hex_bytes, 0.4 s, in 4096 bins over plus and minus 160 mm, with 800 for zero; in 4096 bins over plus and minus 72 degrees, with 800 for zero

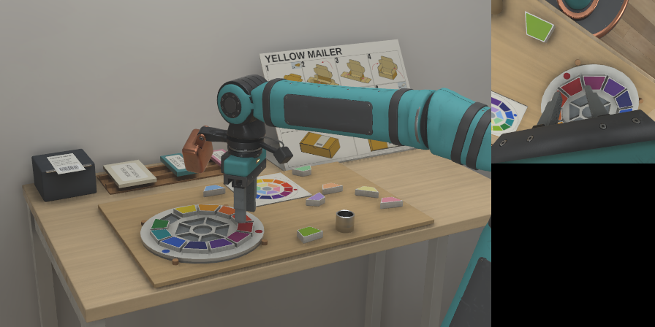R -1 600 1312, 0 100 0, -35 0 -94, 44. Camera 667, 0 36 93, 100 0 0

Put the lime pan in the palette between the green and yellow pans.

BCF7BB8558038034619A2
